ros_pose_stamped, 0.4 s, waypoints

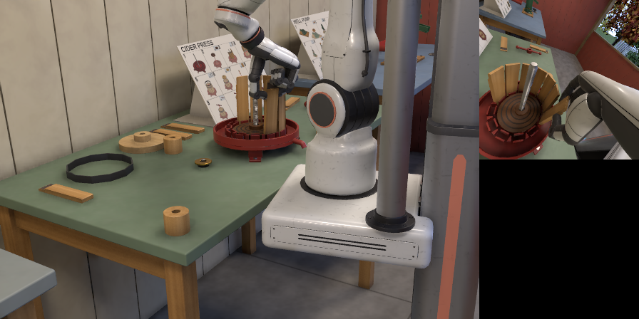R 306 -330 926, 9 -11 -99, -69 -72 2, 17, tips 25 40 155, 24 92 156, 9 64 90, -14 60 80, -31 59 72. Base. Camera -122 1125 1302, 32 -88 -34, -94 -33 -3
pose: {position: {x: 0.3063, y: -0.3299, z: 0.9264}, orientation: {x: 0.927, y: -0.369, z: 0.062, w: 0.037}}
gripper: {position: 0.0170}
thumb: {thumb_x: 0.0246, thumb_y: 0.0396, thumb_z: 0.1548}
index: {index_x: 0.0244, index_y: 0.0919, index_z: 0.1562}
middle: {middle_x: 0.0093, middle_y: 0.0640, middle_z: 0.0898}
ring: {ring_x: -0.0142, ring_y: 0.0604, ring_z: 0.0799}
little: {little_x: -0.0315, little_y: 0.0592, little_z: 0.0725}
base: {forward: 0.0000, left: 0.0000, turn_left: 0.000}

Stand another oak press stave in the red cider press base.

pose: {position: {x: 0.3081, y: -0.3319, z: 0.9166}, orientation: {x: 0.927, y: -0.369, z: 0.052, w: 0.031}}
gripper: {position: 0.0016}
thumb: {thumb_x: 0.0250, thumb_y: 0.0460, thumb_z: 0.1529}
index: {index_x: 0.0254, index_y: 0.0861, index_z: 0.1537}
middle: {middle_x: 0.0093, middle_y: 0.0636, middle_z: 0.0903}
ring: {ring_x: -0.0139, ring_y: 0.0602, ring_z: 0.0801}
little: {little_x: -0.0308, little_y: 0.0588, little_z: 0.0732}
base: {forward: -0.0001, left: -0.0001, turn_left: 0.000}
